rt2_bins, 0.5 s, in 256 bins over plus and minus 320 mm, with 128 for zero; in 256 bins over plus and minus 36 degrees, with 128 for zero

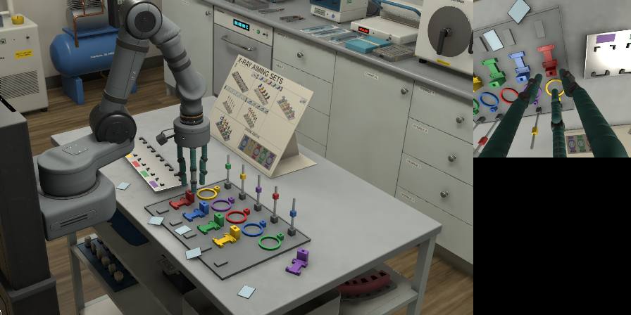R 422 -10 64, 1 -1 -100, -49 87 -1, 44. Base. Camera -405 -1285 951, 54 70 -47, 80 -60 2

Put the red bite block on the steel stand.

0 128 128 119 128 128 128 166 128 128 128
